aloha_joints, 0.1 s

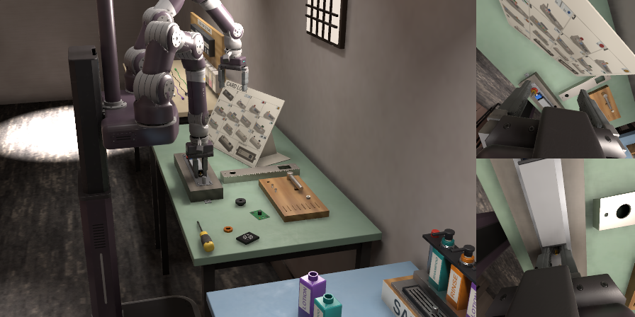R joints -50 24 72 79 -1 4 -39, 239 24 60, 1 0 -100, 100 0 1, 22. L joints 15 28 2 109 0 41 32, 433 289 314, -1 -1 -100, 73 -68 0, 94. Torso joints 857. Base. Camera -131 -1965 938, 23 90 -38, 97 -25 0
[0.264, 0.484, 0.042, 1.902, 0.008, 0.722, 0.554, 1.00, -0.874, 0.427, 1.260, 1.379, -0.025, 0.068, -0.676, 0.24, 0.857, 0.000, 0.000, 0.000]

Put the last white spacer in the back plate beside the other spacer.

[0.263, 0.483, 0.043, 1.903, 0.008, 0.721, 0.554, 1.00, -0.871, 0.385, 1.255, 1.414, -0.021, 0.080, -0.683, 0.24, 0.857, 0.000, 0.000, 0.000]
